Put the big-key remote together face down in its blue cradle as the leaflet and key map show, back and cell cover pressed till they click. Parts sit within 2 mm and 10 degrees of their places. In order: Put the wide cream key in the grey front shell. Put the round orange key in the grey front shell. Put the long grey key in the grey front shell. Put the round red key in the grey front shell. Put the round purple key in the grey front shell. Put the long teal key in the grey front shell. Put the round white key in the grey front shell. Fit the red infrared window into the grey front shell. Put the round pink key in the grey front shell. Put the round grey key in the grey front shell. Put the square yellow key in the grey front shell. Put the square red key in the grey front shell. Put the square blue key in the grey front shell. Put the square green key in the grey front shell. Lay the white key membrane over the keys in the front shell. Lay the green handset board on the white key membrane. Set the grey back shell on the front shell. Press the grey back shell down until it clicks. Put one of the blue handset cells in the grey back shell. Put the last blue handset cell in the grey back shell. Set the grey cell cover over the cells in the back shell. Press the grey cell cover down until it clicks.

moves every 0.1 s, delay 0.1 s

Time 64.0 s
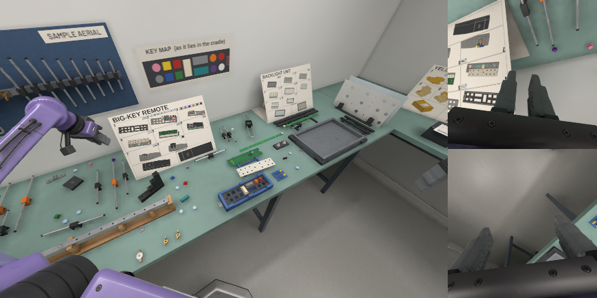C546 R638590300500600500403500525094e634555219 L382613373504591541400501507021e374580268 E514546

L463562529
L467568526
L470565524501498501500
L473559522
L478547519
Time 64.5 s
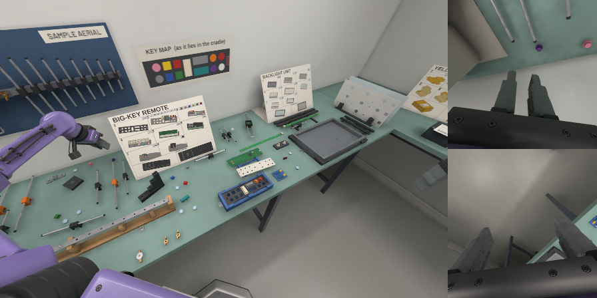C546 R638590300500600500403500525094e634555219 L367636386503591542400501506021e379573281 E514546

L484535515
L490521509
L495510504501500501500
L498503501
hold
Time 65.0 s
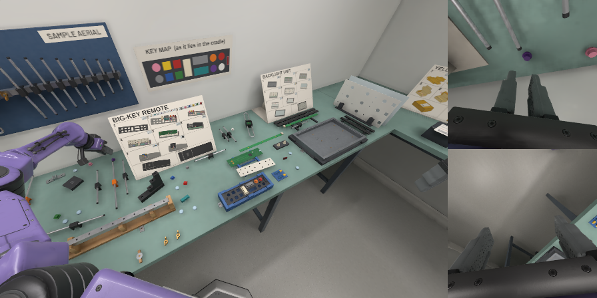C546 R638590300500600500403500525094e634555219 L361650391502590543400500504021e386573293 E514546

hold
hold
L499509503
L498518506
L497527507
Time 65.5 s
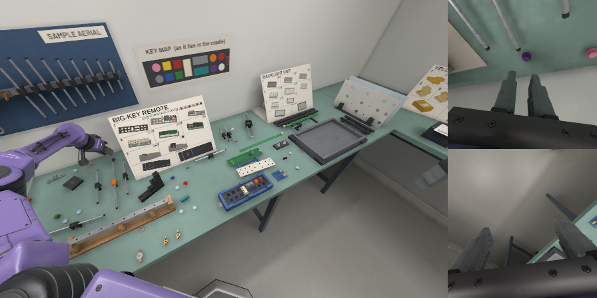C546 R638590300500600500403500525094e634555219 L360651392502590543400500504021e386574293 E514546

L498530506
L499526504
L500518502
L500509500
hold
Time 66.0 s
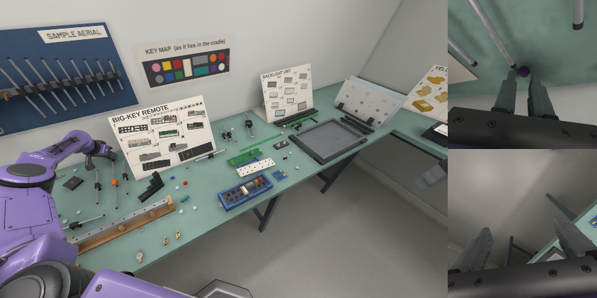C546 R638590300500600500403500525094e634555219 L360662394502590543400500504021e392580299 E514546

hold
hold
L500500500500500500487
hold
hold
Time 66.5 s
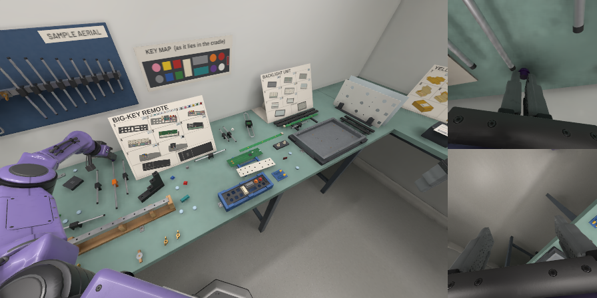C546 R638590300500600500403500525094e634555219 L360662394502590543400500504011e392581300 E514546

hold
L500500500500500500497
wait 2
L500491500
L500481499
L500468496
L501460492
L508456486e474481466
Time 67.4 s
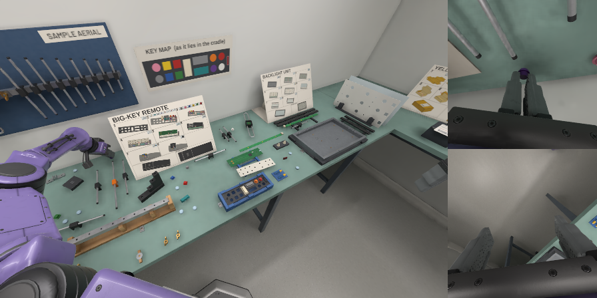C546 R638590300500600500403500525094e634555219 L360656393502590543400500504011e390577298 E514546

L516454480e471488456
L525450474500501500500
L531443470
L534438468
L535437467500501500500
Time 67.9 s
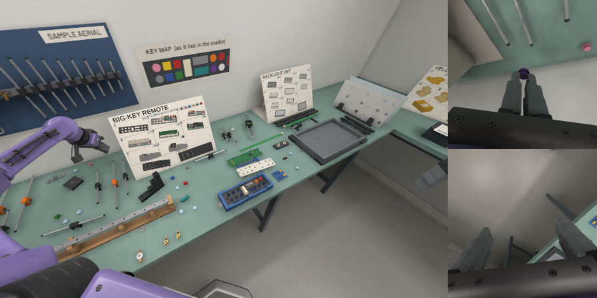C546 R638590300500600500403500525094e634555219 L368635384502590543400500505010e378573280 E514546

L538442466
L542451463499502500500
L549472459499502500500
L556492456499503500500
L562507455499503499500
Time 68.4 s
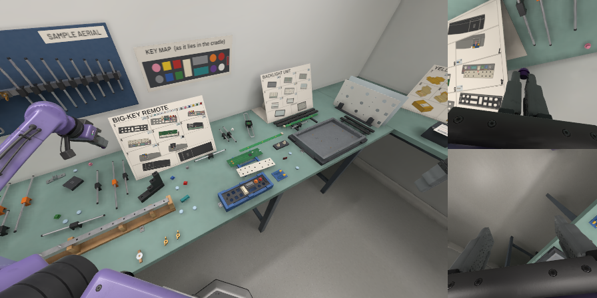C546 R638590300500600500403500525094e634555219 L385615369503590544400500507010e374584265 E514546

L566513456499503499500
L568515459499504499500
L570516461499504500500
L571516464499504500500
L573516467499504499500
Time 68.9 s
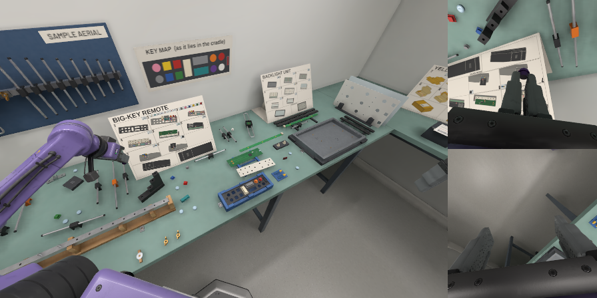C546 R638590300500600500403500525094e634555219 L413620352504590544401499511010e374590255 E514546

L574516471499504499500
L575516474499505499500
L577516478499505499500
L577516481499505499500
L578516485499504499500
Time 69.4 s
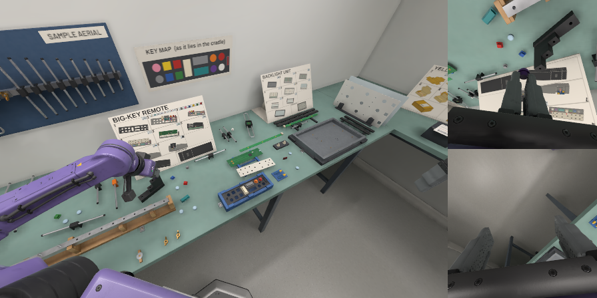C546 R638590300500600500403500525094e634555219 L443626341507590544401500517010e374584262 E514546

L578517488499504500500
L579517492499504500500
L579516496499504500500
L580516499499504499500
L580515503499504499500e578471563
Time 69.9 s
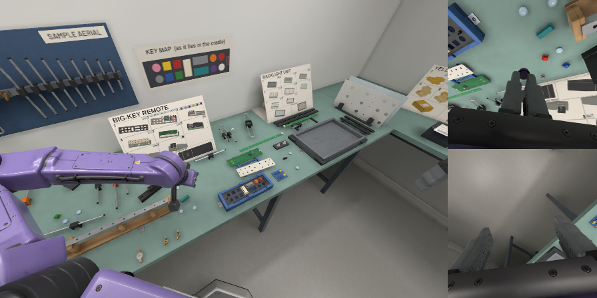C546 R638590300500600500403500525094e634555219 L472632337508590543402499521010e388563294 E514546

L580516506499504499500e580484553
L580516509499504499500e581496544
L579517512500504499500e580503535
L579519514e577510527
L577522517500503499500e575518520
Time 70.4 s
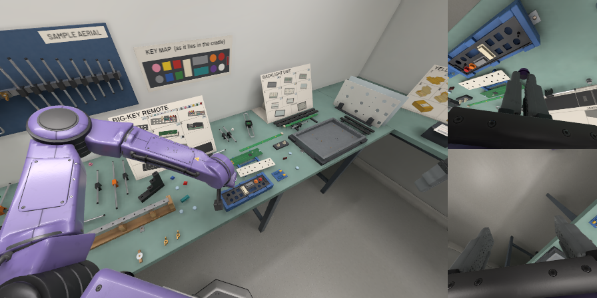C546 R638590300500600500403500525094e634555219 L508639340511590542403499526010e422555316 E514546

L575524519e572522513
L569524519499503499500e565524507
L561522518e556527503
L549518515
L536513512
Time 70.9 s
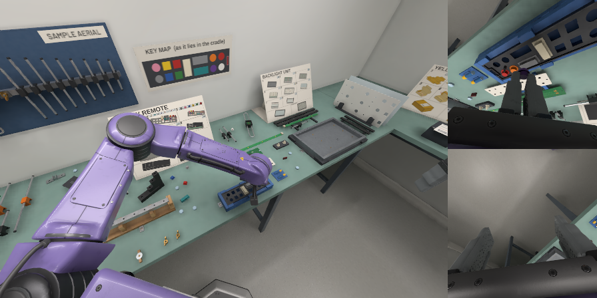C546 R638590300500600500403500525094e633555219 L536648348512590541404499529010e451563321 E514546

L522508507
hold
hold
hold
L500501500
hold
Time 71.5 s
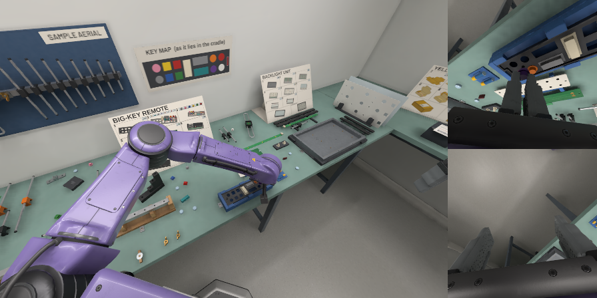C546 R638590300500600500403500525094e634555219 L543651350513590541404500529010e460568321 E514546

L500502500498500500500
L500503500494500501500
L500506500490500503500
L500510500487501504500
L501512500486501504500
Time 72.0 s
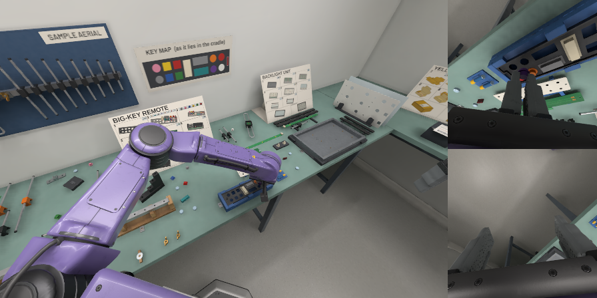C546 R638590300500600500403500525094e634555219 L544652350511593535404500529010e460569321 E514546

L501512499488500503500
L500510500492500502500
L499508500
L500505501
L501503503
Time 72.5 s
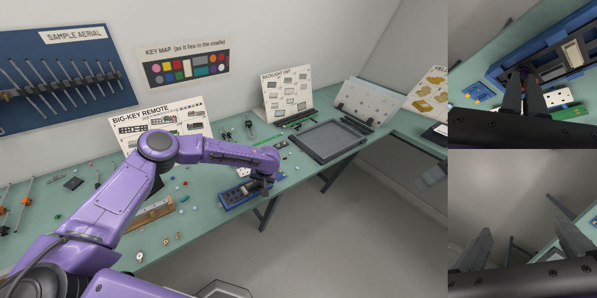C546 R638590300500600500403500525094e634555219 L544657350508597522405501530010e463574320 E514546

L501502503504500499500e499504501
L500501502510500497500
L500501499515500495500
L499501498517500495500
L500501498513500496500
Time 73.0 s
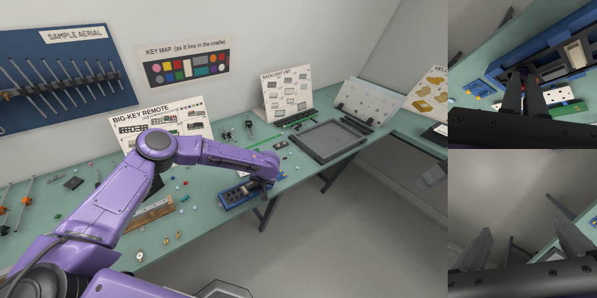C546 R638590300500600500403500525094e634555219 L544657351511594533405500530010e462573321 E514546

L500501499508500497500
hold
hold
hold
hold
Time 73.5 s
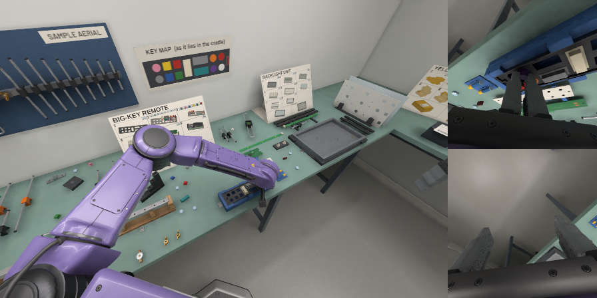C546 R638590300500600500403500525094e634555219 L544657350514590542405501530010e461571321 E514546

L500500500500500500505
hold
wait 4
L500494500
L500487500
L500478500
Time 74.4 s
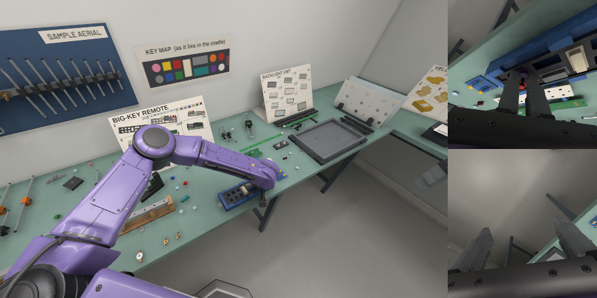C546 R638590300500600500403500525094e634555219 L544656350514590542405501530015e461571321 E514546

L496474499e493485500
L481476497498502501500e478484502
L462481494496505502507e458487504
L442484491492509503500e438488503
L428484489490513504500e425488498
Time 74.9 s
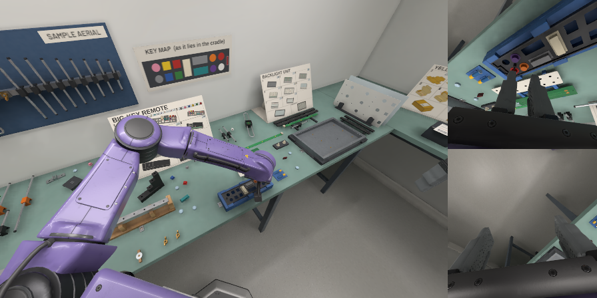C546 R638590300499600500403499525094e633555219 L536647349514591539406501533022e454565321 E514546

L420485487488516506500e419490491
L417487486486518507500e420494484
L417495485486520509500e425500479
L417503485485520510500e432507476
L417513485486520510500e440512474
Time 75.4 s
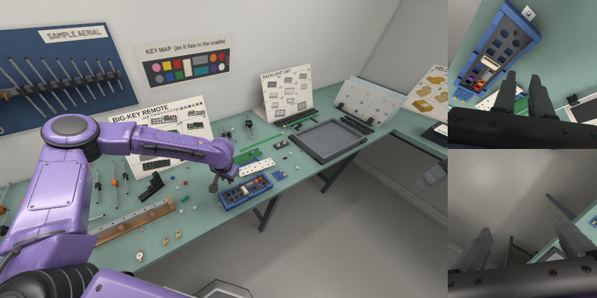C546 R638590300499600500403500525094e634555219 L504642344513597520416500555022e422561318 E514546

L418520486487518510500e445515472
L423523487490516509500
L432521489492513508500
L445517491494509506500
L459513493496506505500
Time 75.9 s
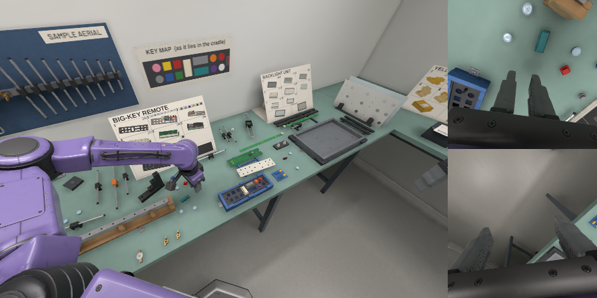C546 R638590300500600500403500525094e634555219 L475649340505600504430501572022e400567307 E514546

L475508496
L487504498
hold
hold
hold
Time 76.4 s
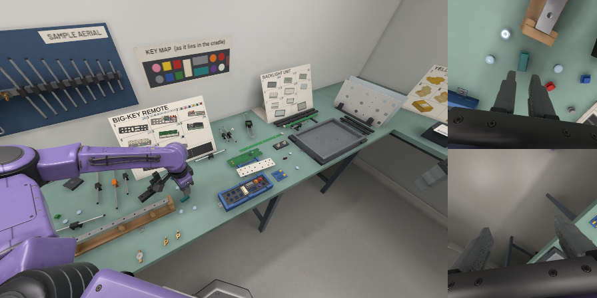C546 R638590300500600500403500525094e634555219 L464652338501600500434500575022e394568302 E514546

L497509497
L494518495500499500500
L492527493
L494529495e499513500
L496524496
L499517499
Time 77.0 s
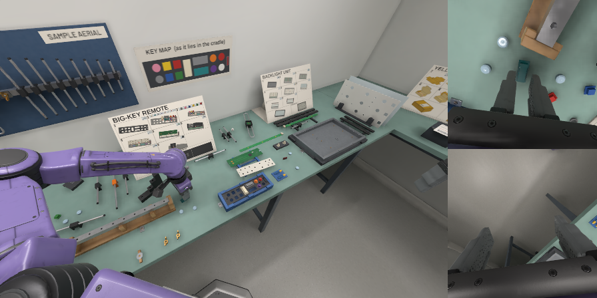C546 R638590300500600500403500525094e634555219 L462659336500600500434500575022e393570301 E514546

L500508500
L500504500
hold
hold
L500500500500500500486
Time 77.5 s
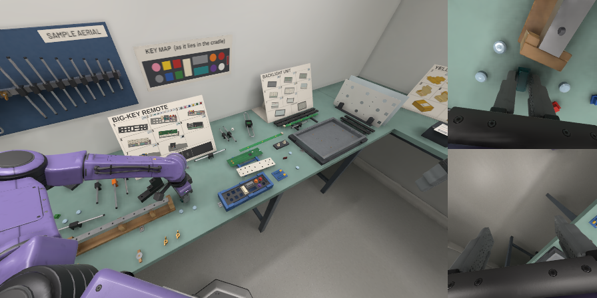C546 R638589300500600500403500525094e634555219 L462663336500600500433500575022e394572302 E514546

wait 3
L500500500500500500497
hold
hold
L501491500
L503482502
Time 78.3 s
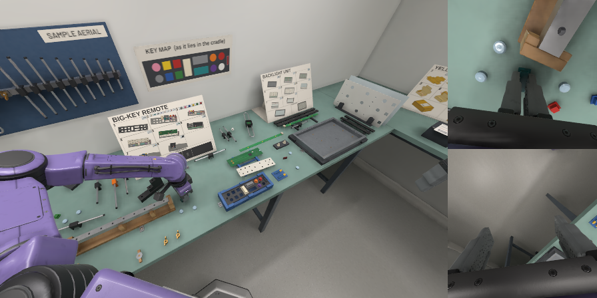C546 R638589300500600500403500525094e634555219 L462663336500600500433500575011e394572302 E514546

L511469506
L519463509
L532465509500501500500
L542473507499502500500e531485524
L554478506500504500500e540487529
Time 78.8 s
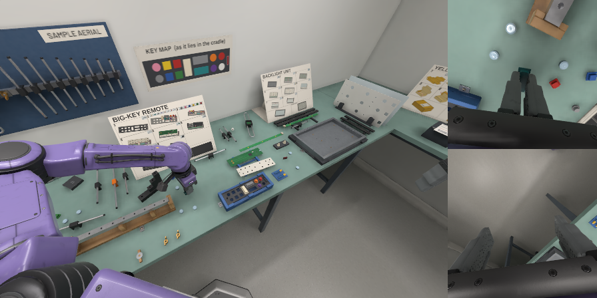C546 R638589300500600500403500525094e634555219 L469651339500600500434500575011e396567304 E514546

L562479505500506500500e549489531
L568478506500507500500e556488530
L570479506500508500500e558489526
L571488506500508499500e562495523
L571500505500509499500e565504520
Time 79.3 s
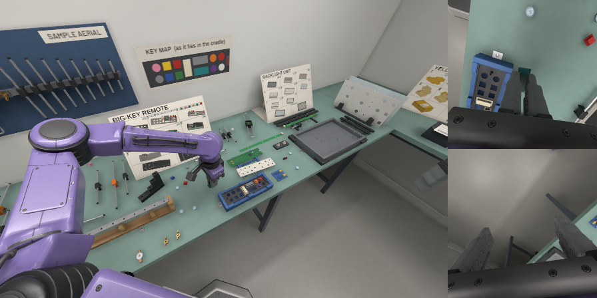C546 R638590300500600500403500525094e634555219 L495642341499600499441500580011e417562316 E514546

L570513505500509499500e566511516
L569520506500508499500e568518512
L564522506501507499500e562519506
L557520505501506499500e558521502
L546517504e545517498
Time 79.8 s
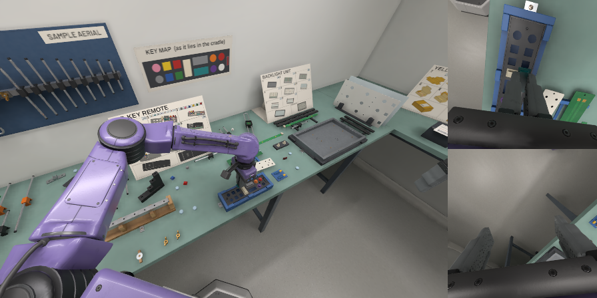C546 R638590300500600500403500525094e634555219 L524648343500600499450501587011e444566322 E514546

L534512503501503499500e533514497
L520508502
L508504502
hold
L499500501500500500500
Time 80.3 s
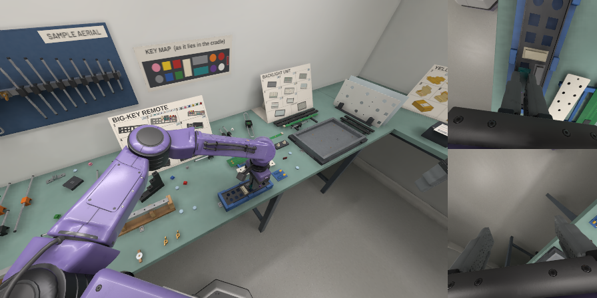C546 R638590300500600500403500525094e633555219 L535652344500600500453500588011e458571321 E514546

hold
L500500500
hold
L500503500
L500507500
L500511500
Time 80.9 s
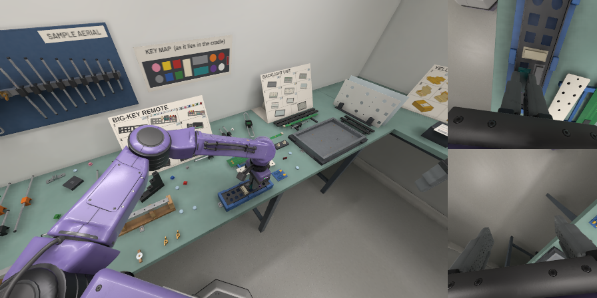C546 R638590300500600500403500525094e634555219 L535652344500600499453500588011e458571321 E514546

L500513501
L499512501
L499510500
L499506500
L500505500
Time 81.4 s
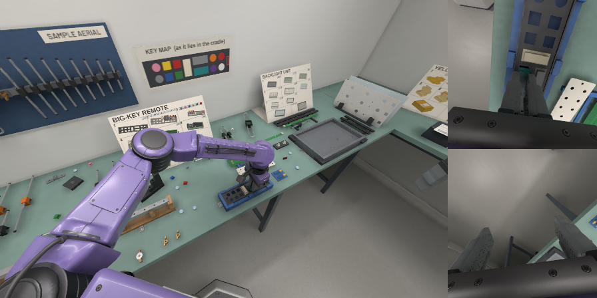C546 R638590300500600500403500525094e634555219 L535657344500600499453500588011e459574321 E514546

hold
hold
hold
hold
L500500500500500500504
hold
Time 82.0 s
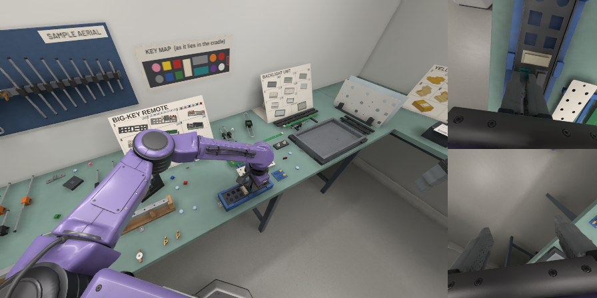C546 R638590300500600500403500525094e634555219 L535658344500600500453500588011e460574321 E514546

hold
hold
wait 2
L500494500
L500487500
L500478500e496491501
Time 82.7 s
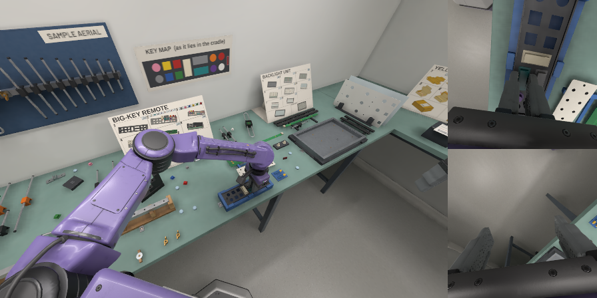C546 R638590300500600500403500525094e634555219 L535657344500600499453500588015e460574321 E514546

L497473501
L484475508500501500500
L467480517500502500507
L449482528500504500500e455490503
L438481534500506500500e447492501
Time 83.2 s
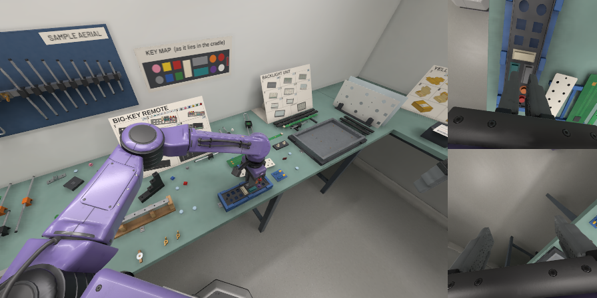C546 R638591300499600500403499525094e633555219 L529649348500600500455500589022e454570322 E514546

L432480537500508500500e446496499
L431479538500509500500e449496496
L431480537500509501500e452497493
L431479538500509501500e456498491
L431479538500509501500e461497490
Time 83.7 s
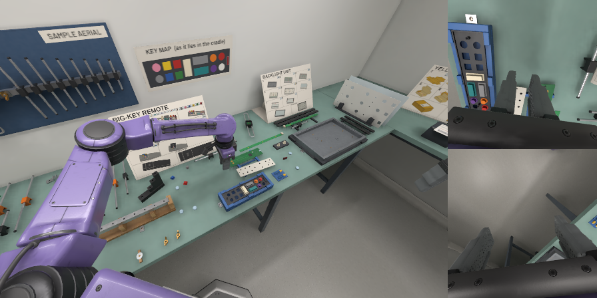C546 R638590300500600500403500525094e634555219 L502639363500600500465500594022e433567321 E514546

L431480538500508501500e466499490
L436481535500507500500e471499490
L443483531500506500500e478500492
L454486525e485499494
L465490518500503501500e490501496
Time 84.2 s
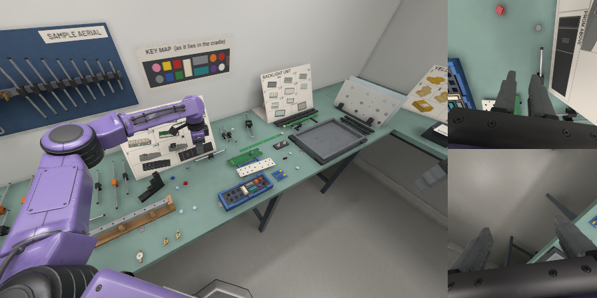C546 R638590300500600500403500525094e634555219 L475632378501600500476500597022e419567317 E514546

L480494511e496499498
L490497505e498499499
Le500499500
hold
hold
hold
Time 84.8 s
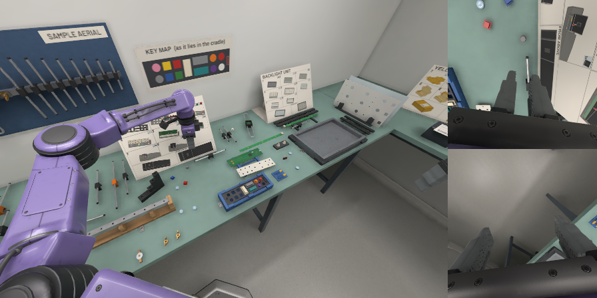C546 R638590300500600500403500525094e634555219 L468629382500600500478500597022e416566316 E514546

B503500497
B513500489
B527499478
R502502503 L503501503 B542499466
R504503505 B553498457
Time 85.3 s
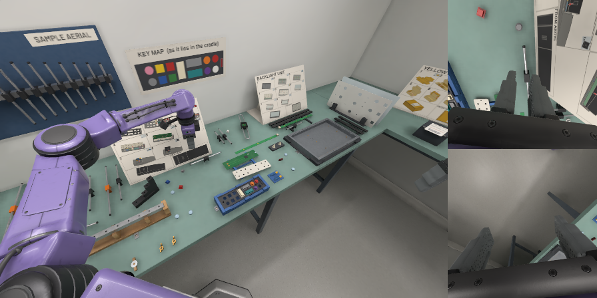C545 R638589301500600500403500525094e635555221 L468629383500600501478499597022e417567318 E514546

B561497451
R502501501 L502501502 B564497446
B564497448
B560497452
B552498457
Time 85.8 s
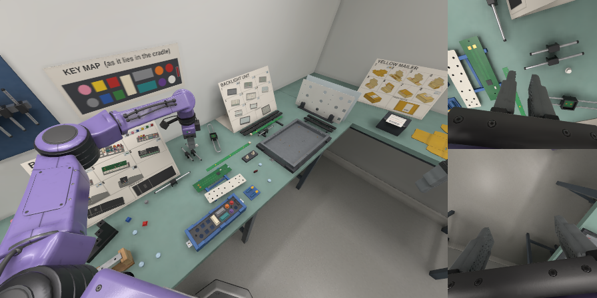C546 R638590300500600500403500525094e633555218 L468629382500600500478500597022e414566312 E514546

B541499467
R499499498 B528499478
B513499489
R497497497 L497498496
hold
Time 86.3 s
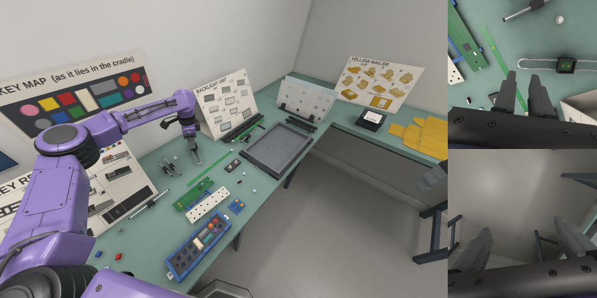C546 R638590300499600499403499525094e633555217 L468630381499600499478500597022e416566315 E514546

hold
hold
hold
L501500501
hold
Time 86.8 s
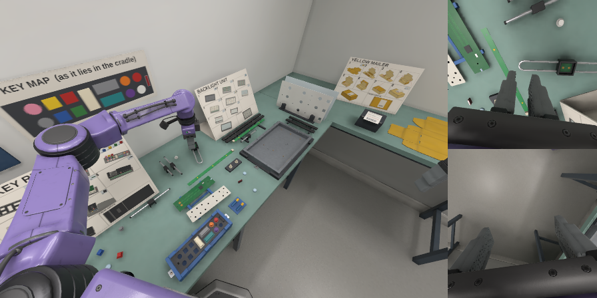C546 R638590300500600500403500525094e634555219 L468630382500600500478500597022e416566316 E514546

R499499498
hold
hold
hold
L494505503 B500500500
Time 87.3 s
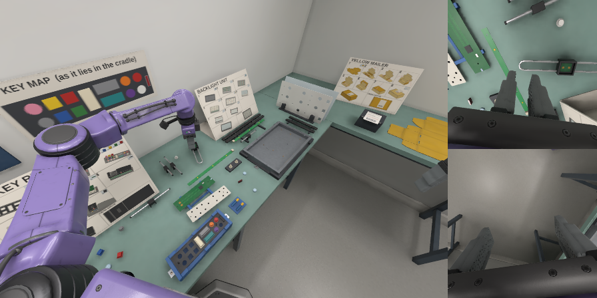C546 R638590300500600500403500525094e634555219 L468629382500600500478500597022e416566316 E514546

L487511506
L477521511
L470528515
L464535519
L461536521
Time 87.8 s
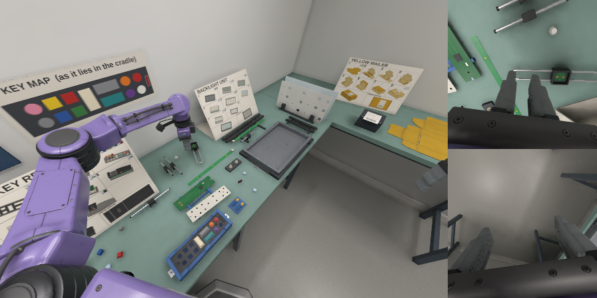C546 R638590300500600500403500525094e634555219 L461636386500600500478500597022e415569316 E514546

L461536520
L465532518e504521502
L472526515
L479519511
L487511507
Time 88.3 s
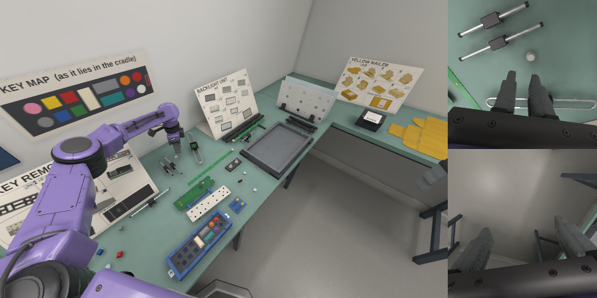C546 R638589300500600500403500525094e634554219 L446649393500600500478500597022e416576317 E514546

L494505503
hold
hold
L498509500
L495518501
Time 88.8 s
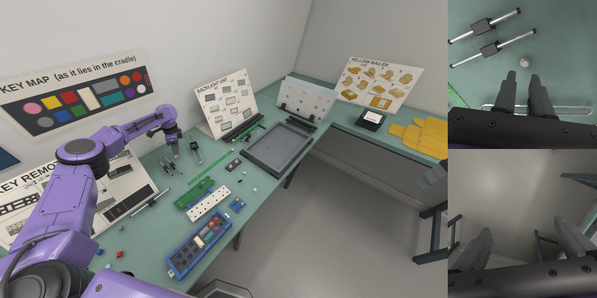C546 R638589300500600500403500525094e634554219 L444651395500600500478500597022e417578317 E514546

L494527501
L495529502
L498524501
L499517500
L500509500
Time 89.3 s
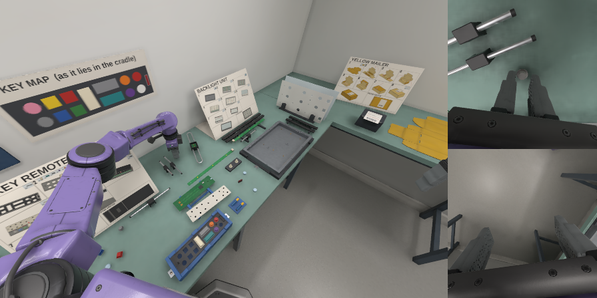C546 R638589300500600500403500525094e634554219 L442661395500600500478500597022e420582318 E514546

hold
hold
hold
L500500500500500500487
hold
